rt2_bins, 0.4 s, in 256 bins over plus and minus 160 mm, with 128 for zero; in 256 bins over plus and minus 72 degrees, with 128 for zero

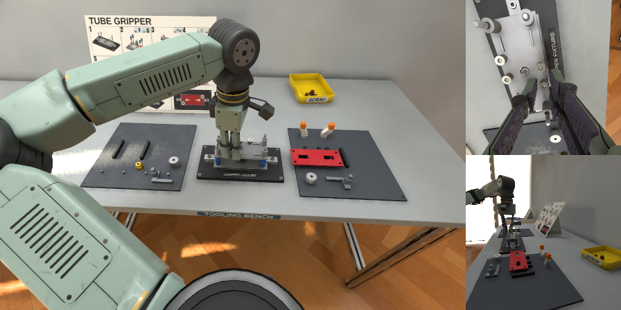R 615 5 932, 0 0 -100, -97 23 0, 17. Base. Camera 236 1 1320, 68 1 -73, 1 -100 0

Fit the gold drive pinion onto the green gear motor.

0 128 130 149 128 128 129 218 128 128 128
